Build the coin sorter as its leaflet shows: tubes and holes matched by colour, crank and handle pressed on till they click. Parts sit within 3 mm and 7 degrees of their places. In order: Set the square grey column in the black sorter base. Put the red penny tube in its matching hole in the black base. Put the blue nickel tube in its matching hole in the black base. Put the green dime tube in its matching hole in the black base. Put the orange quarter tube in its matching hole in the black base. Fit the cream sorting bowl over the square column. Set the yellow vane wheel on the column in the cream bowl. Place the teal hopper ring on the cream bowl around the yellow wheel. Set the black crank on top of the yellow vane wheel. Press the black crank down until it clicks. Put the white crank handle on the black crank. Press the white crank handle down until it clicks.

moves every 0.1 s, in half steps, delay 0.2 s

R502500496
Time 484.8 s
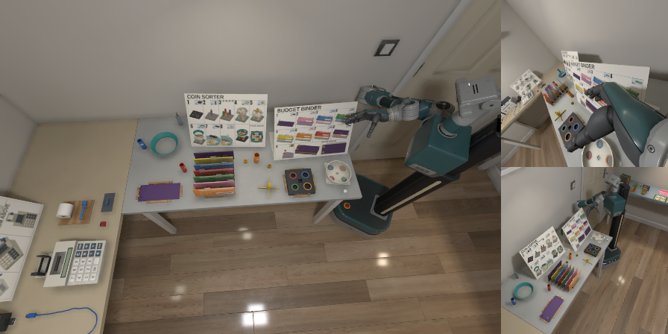C562 R627717414432538438437512577096t515488623i521606624m504606625r487607622l472604602e668744490

hold
Ri501500500r500489501l500498501
Ri502500500m501500500r500458494l502476507
Ri502500500m502500500r502437467l506446496
Rm502500500r503450448l507439468
Rl505462455
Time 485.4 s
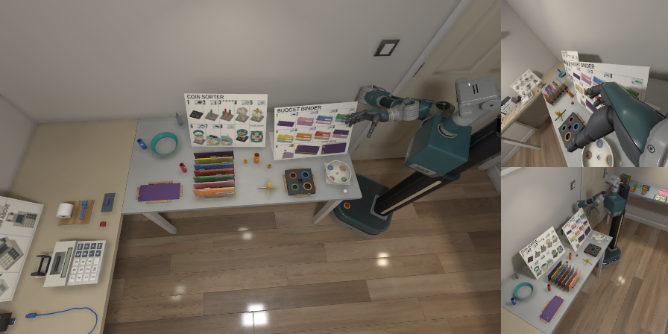C562 R627717414432538438437512577096t515488623i523605624m504606625r487577620l473589608e668744490

Rl501489465
Rl500500486
Rr500500495l501500495
Rl501501496 B498502499
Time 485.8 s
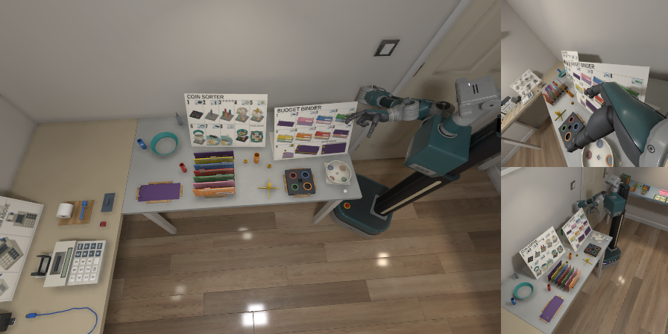C562 R627717414432538438437512577096t515488623i523606624m506606625r490540571l478538564e668744490

Rr500501497l500501497 B494506498
B488513496
R501498494 B482520493
B476527491
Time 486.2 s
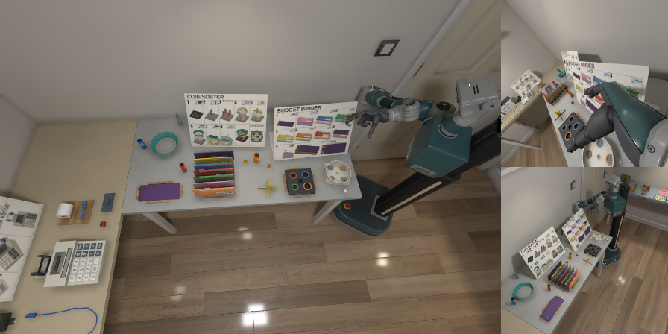C562 R627717413431538438437512577096t515488623i523606624m506606625r490540566l479539560e668744489

B471533489
B466538487
B462542485
B459545484
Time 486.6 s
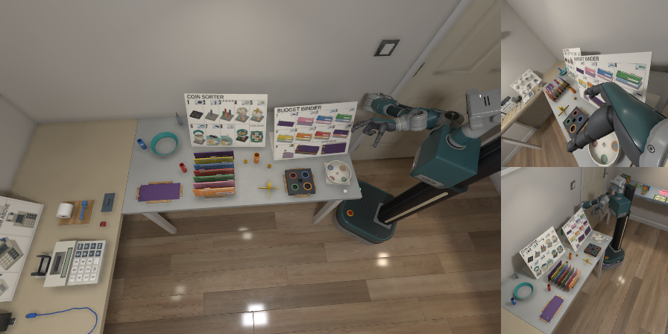C562 R631717399430538440439512579096t515488623i523606624m506606625r490541566l479539560e673743476

B457548484
B455550483
B454552482
B453553482
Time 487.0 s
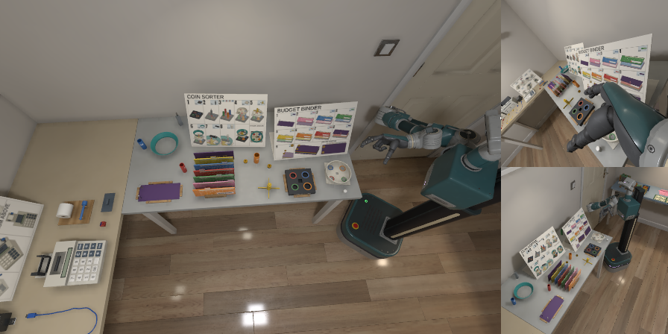C562 R638717377427538443443512581096t515488623i523606624m506606625r490541566l479539560e683744453

B453553482
B454551483
B456549483
B459546484
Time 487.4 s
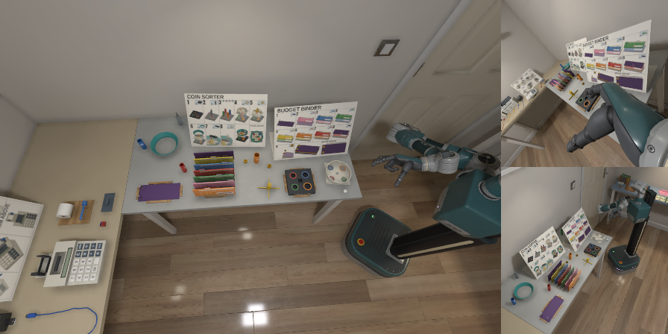C562 R643717352424538447448512584096t515488623i523606624m506606625r490541566l479539560e693744426

B462543485
B465538487
B470533488
B475527490
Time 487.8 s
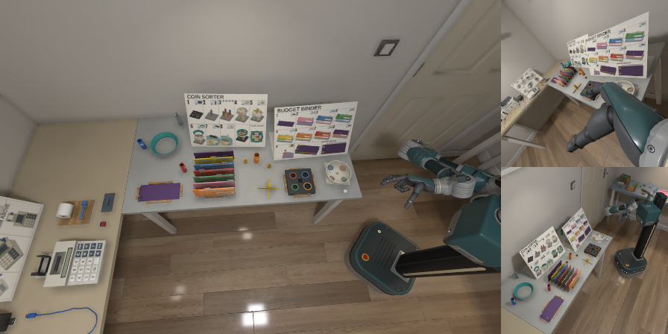C562 R647717331422538451452512587096t515488623i523606624m506606625r490541566l479539560e701744401

B481522493
B486515495
B492509497
hold
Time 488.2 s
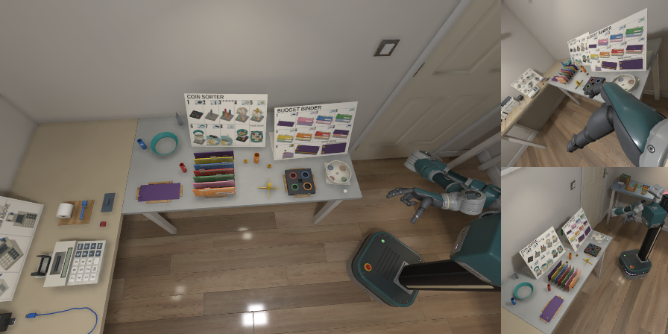C562 R649717318420538453454512588096t515488623i523606624m506606625r490541566l479539560e705744385

hold
hold
hold
hold
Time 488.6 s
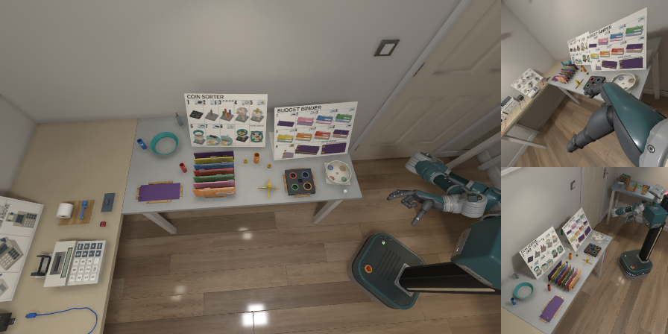C562 R649717317420538454454512588096t515488623i523606624m506606625r490541566l479539560e705744382

hold
hold
hold
R499498497
R500490496e502492501
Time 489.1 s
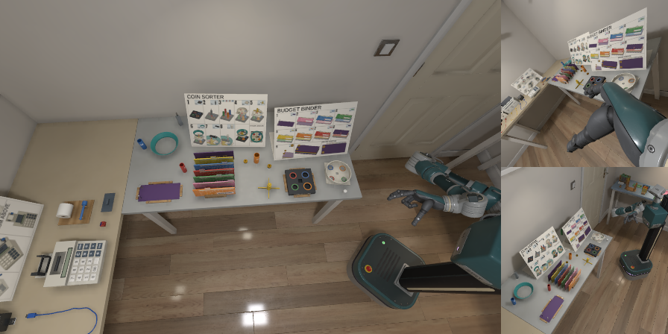C562 R649717317420538453454512588096t515488623i523606624m506606625r490541566l479539560e705744382

R502478496e502480501
R502468496e504468502
R501458498e502460501
R499446497e498452499
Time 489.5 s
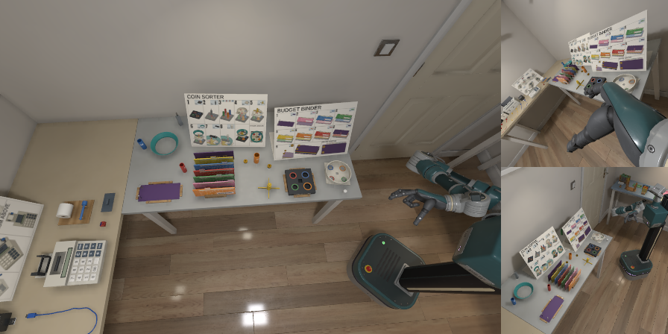C562 R649714317420538453454512588096t515488623i523606624m506606625r490541566l479539560e705741382

R499446497e496450498
R500454496e500458500
R502456496e502460501
R502456496e504458502
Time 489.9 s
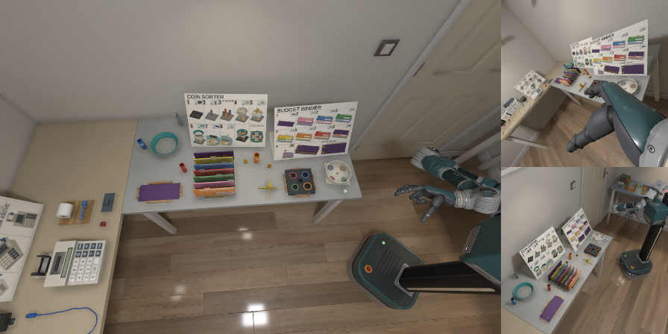C562 R649703317420538454454512588096t515488623i523606624m506606625r490541566l479539560e704731382

R499456497e504458502
R499458497e504458502
R499458497e504460502
R500456496e502458501
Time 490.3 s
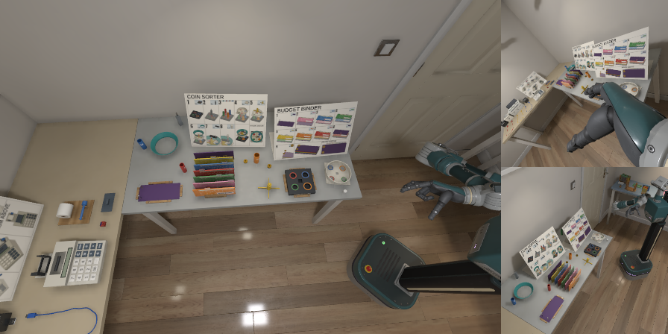C562 R649693317420538453454512588096t515488623i523606624m506606625r490541566l479539560e704722382

R500454496e502456501
R502454496e504456502
R502454496e504456502
R501456498e504458502
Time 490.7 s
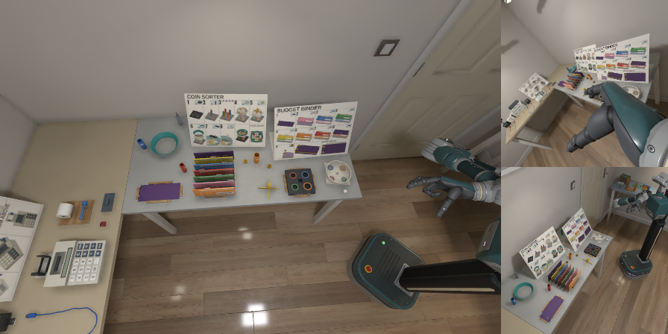C562 R649684317420538453454512588096t515488623i523606624m506606625r490541566l479539560e704712382

R499462497e505464503
R499474497e509472505
R500486496e507484504
hold
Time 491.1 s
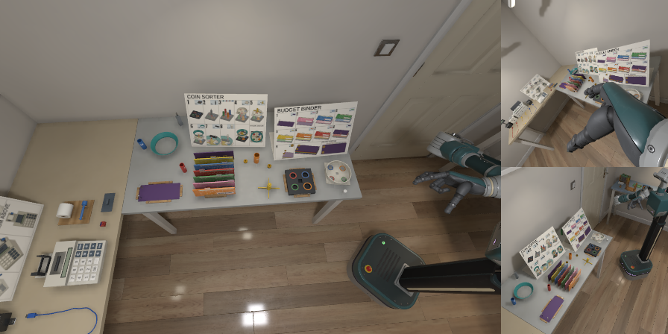C562 R649675317420538453454512588096t515488623i523606624m506606625r490541566l479539560e705703382

R500500496
hold
hold
hold
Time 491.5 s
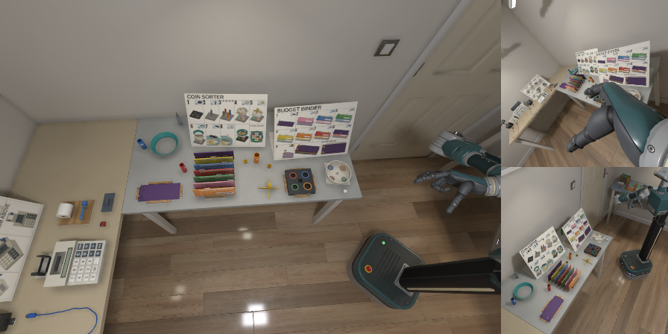C562 R649674317420538453454512588096t515488623i523606624m506606625r490541566l479539560e705701382

B501501500
B502503499
B505506498
B507510497
B509514497
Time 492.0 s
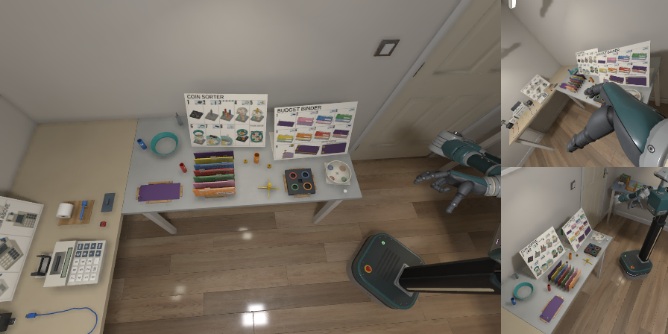C562 R648674317420538454455512588096t515488623i523606624m506606625r490541566l479539560e705701382

B511518496
B514520495
B516523494
B517526494
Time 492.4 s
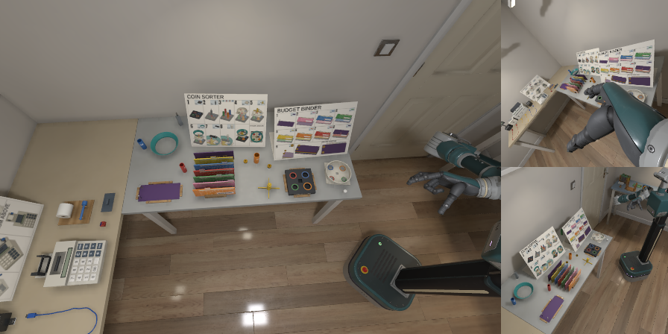C562 R641674316420538454455512589096t515488623i523606624m506606625r490541566l479539560e699701381

B519530493
B522533492
B524535491
B525538491
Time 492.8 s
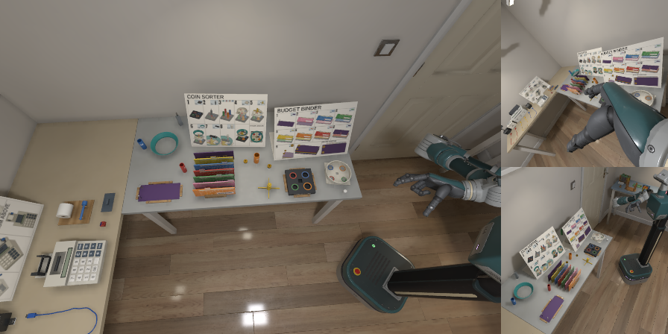C562 R629674314419538456457512590096t515488623i523606624m506606625r490541566l479539560e688701378

B527540490
B529543490
B531545489
B532548488
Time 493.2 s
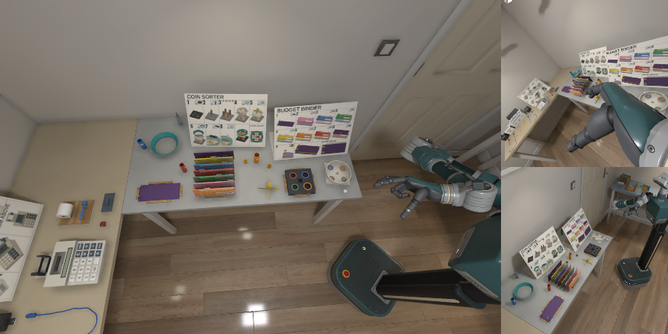C562 R610674312417538458460512591096t515488623i523606624m506606625r490541566l479539560e672701374

B534550488
B535552487
B536554487
B538555486
